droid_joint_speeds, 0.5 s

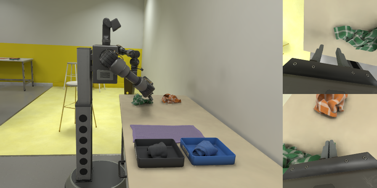R joints 52 -13 -83 80 -41 -67 -79, 474 231 870, 56 37 -74, 55 -84 0, 2. L joints 119 81 -123 130 -84 0 -42, 331 479 982, 0 0 -100, 0 -100 0, 42. Torso joints 781. Base. Camera 56 -1819 1385, 15 96 -22, 99 -14 5

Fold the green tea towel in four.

[-0.16, -0.05, 0.42, -0.04, -0.54, -0.23, 0.30, 1.00, -0.03, -0.02, -0.01, 0.01, 0.03, -0.02, 0.03, 0.66, 0.001, 0.000, 0.000, 0.000]
